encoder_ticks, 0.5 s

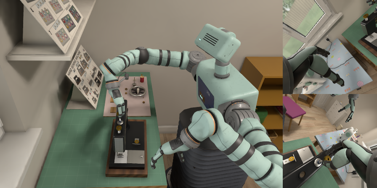R joints 102 36 -64 71 143 -88 -19, 540 33 289, 0 0 -100, -17 99 0, 15, tips 13 24 104, 20 51 105, 5 54 105. L joints 14 93 32 125 122 -106 74, 414 363 343, 0 0 -100, -100 0 0, 81, tips 13 10 103, 18 -89 104, 3 -90 105. Torso joints 189. Base. Camera 604 809 966, -16 -79 -59, -98 18 3
3207,2457,1317,2852,3676,1049,1837,15,13,24,104,20,51,105,5,54,105,2205,3111,2410,3475,3436,841,2892,81,13,10,103,18,-89,104,3,-90,105,189,0,0,2048

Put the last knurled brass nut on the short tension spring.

3190,2458,1316,2870,3656,1068,1834,0,13,33,102,20,49,104,5,47,103,2205,3111,2410,3475,3436,841,2892,81,13,10,103,18,-89,104,3,-90,105,189,0,0,2048
